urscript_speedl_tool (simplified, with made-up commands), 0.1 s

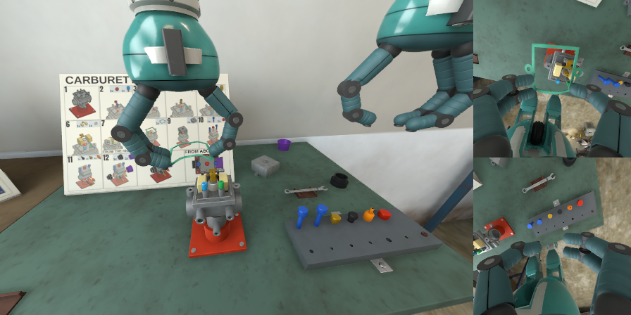R 199 66 206, -1 100 0, 98 1 -20, 30, tips 0 -24 129, 12 23 131, -12 23 130. L -62 104 189, 0 100 0, 94 0 34, 50, tips 0 34 132, 12 -33 133, -12 -33 133. Base. Head -9 29. Camera 283, 0 48 88, 100 0 0

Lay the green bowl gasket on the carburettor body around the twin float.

right: speedl(in_tool([0.000, 0.000, 0.000, 0.00, 0.00, 0.00]), a=5)
right: rq_move(194)
right: set_thumb([0.000, 0.000, 0.000])
right: set_index([0.000, 0.000, 0.000])
right: set_middle([0.000, 0.000, 0.000])
left: speedl(in_tool([-0.039, 0.069, 0.062, 0.01, 0.01, 0.51]), a=5)
left: rq_move(157)
left: set_thumb([0.000, 0.000, 0.000])
left: set_index([0.000, 0.000, 0.000])
left: set_middle([0.000, 0.000, 0.000])
set_base([0.000, 0.000, 0.00])
set_head([0.00, 0.00])
